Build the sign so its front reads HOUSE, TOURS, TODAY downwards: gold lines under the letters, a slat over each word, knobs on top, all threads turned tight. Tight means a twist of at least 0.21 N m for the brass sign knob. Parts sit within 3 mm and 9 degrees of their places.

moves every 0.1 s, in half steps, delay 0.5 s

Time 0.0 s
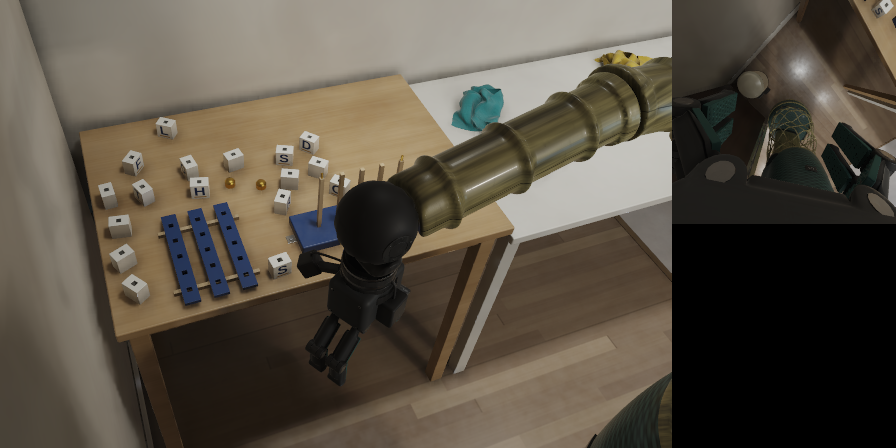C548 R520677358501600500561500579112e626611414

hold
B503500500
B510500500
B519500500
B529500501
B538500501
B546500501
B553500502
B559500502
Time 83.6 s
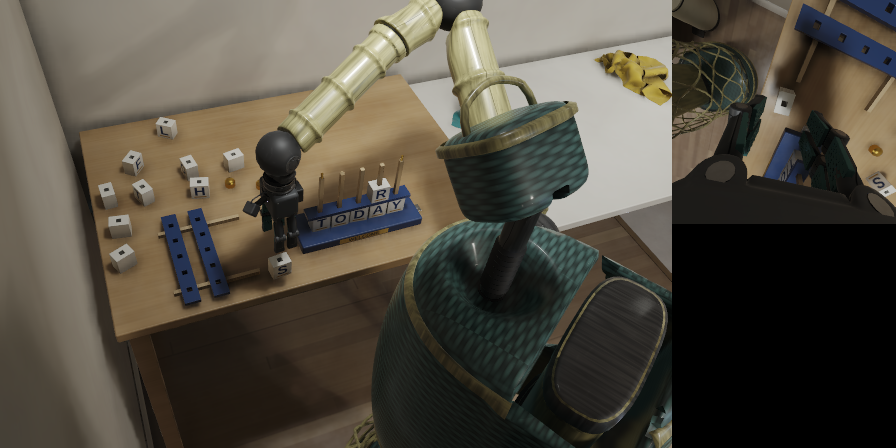C548 R487765474501600500455500589056e569660548

hold
hold
hold
R500512500e498512506
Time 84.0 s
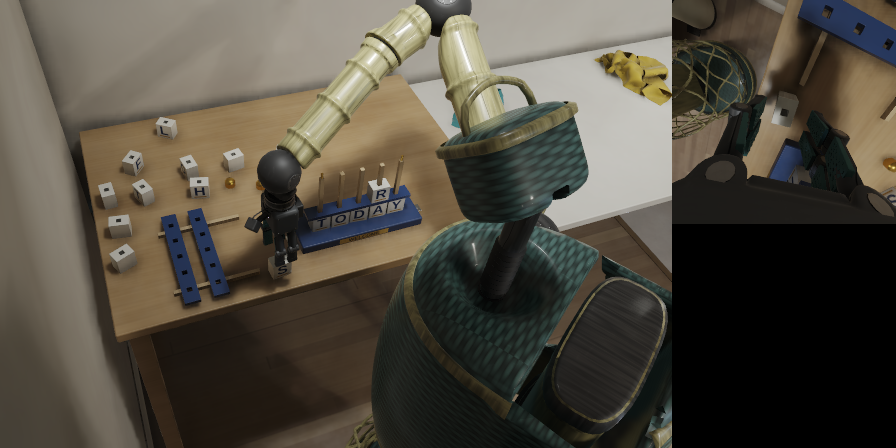C548 R488771473501600500455500589056e567662548

R500524500
R501534503
R500538500
R500530500
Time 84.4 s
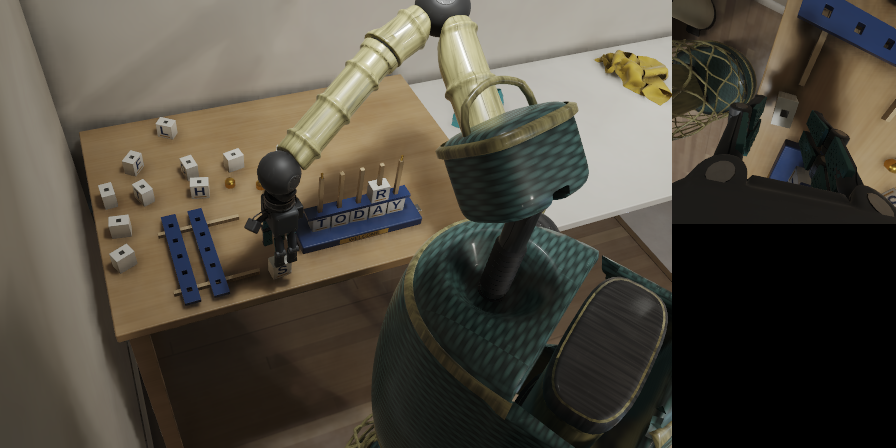C548 R488771474500600500455500589056e567662548

R500520500
Re498510506
hold
R500500500
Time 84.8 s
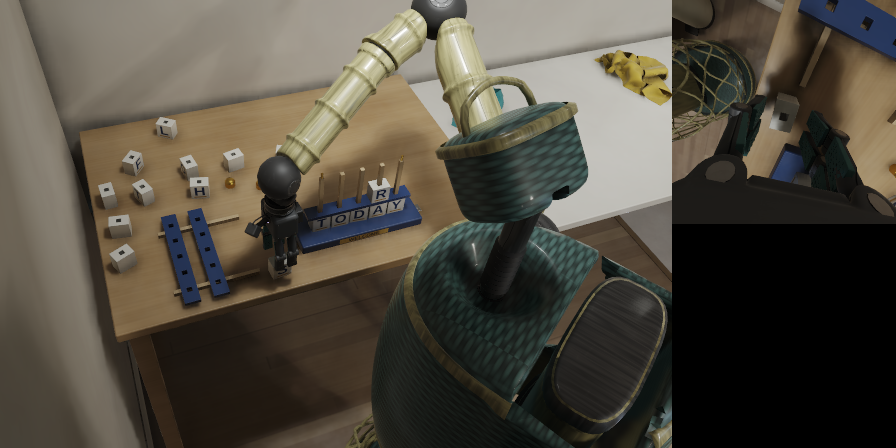C548 R488777474501600500455500589056e564666549

R500500500500500500465
hold
hold
hold
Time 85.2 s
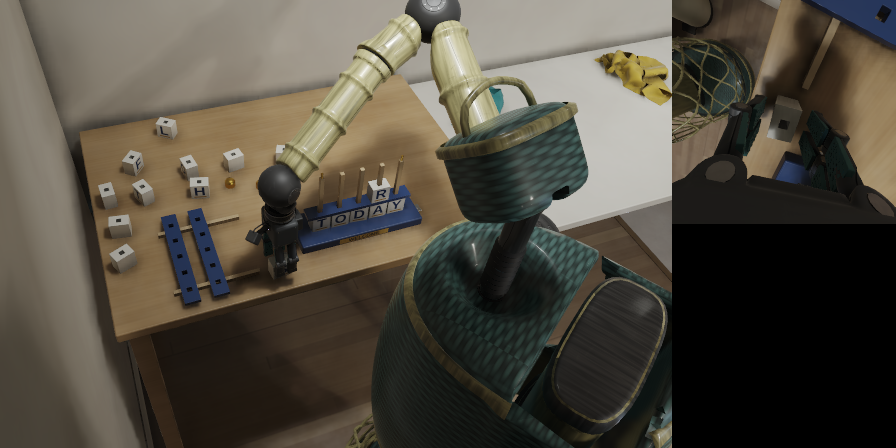C548 R488781474501600500455500589056e563667549

hold
hold
R500486500
R501468498
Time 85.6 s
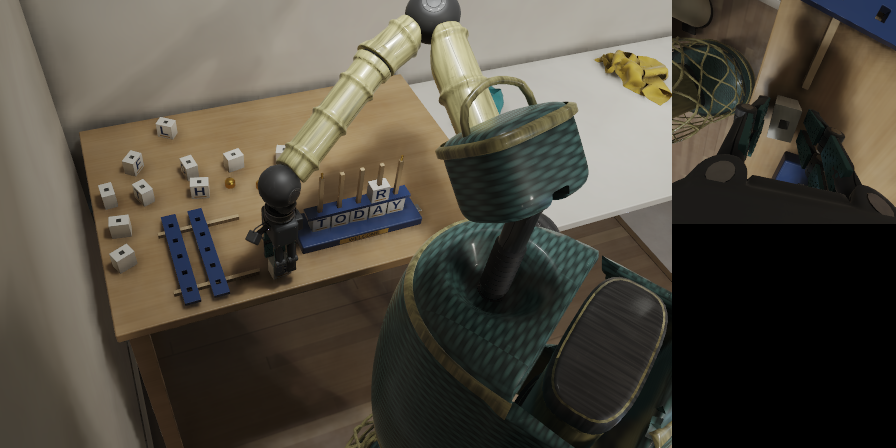C548 R488781474500600500455500589032e563667549

R501440498e527476497
R501414498e538466495
R498394499e546456490
R500386500500500500500e548456487
R503386502e551460489
